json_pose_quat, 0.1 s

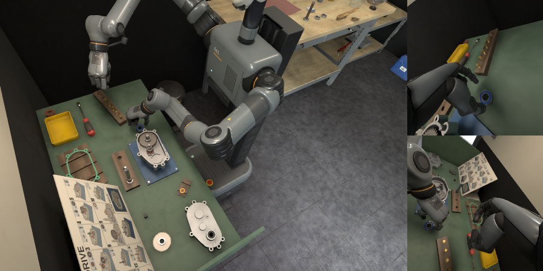R 569 -191 1069, 1 0 -100, 58 81 0, 7, tips 17 30 108, 25 63 109, 6 44 75, -13 40 66. L 493 -106 877, 0 0 -100, -82 57 0, 34, tips 17 -11 124, 27 -81 125, 6 -44 75, -13 -41 66. Base. Camera 678 600 1807, -37 -44 -82, -85 52 10
{"right": {"position": [0.569, -0.191, 1.069], "rotation": [0.003, 0.305, 0.952, 0.000], "gripper": 0.007, "thumb": [0.017, 0.030, 0.108], "index": [0.025, 0.063, 0.109], "middle": [0.006, 0.044, 0.075], "ring": [-0.013, 0.040, 0.066]}, "left": {"position": [0.493, -0.106, 0.877], "rotation": [0.000, -0.465, 0.885, 0.000], "gripper": 0.034, "thumb": [0.017, -0.011, 0.124], "index": [0.027, -0.081, 0.125], "middle": [0.006, -0.044, 0.075], "ring": [-0.013, -0.041, 0.066]}, "base": [0.000, 0.000, 0.000]}

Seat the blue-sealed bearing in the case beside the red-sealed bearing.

{"right": {"index": [0.026, 0.063, 0.109]}, "left": {"position": [0.494, -0.105, 0.875], "rotation": [0.000, -0.465, 0.885, -0.001], "thumb": [0.017, -0.011, 0.123], "index": [0.026, -0.081, 0.125]}}
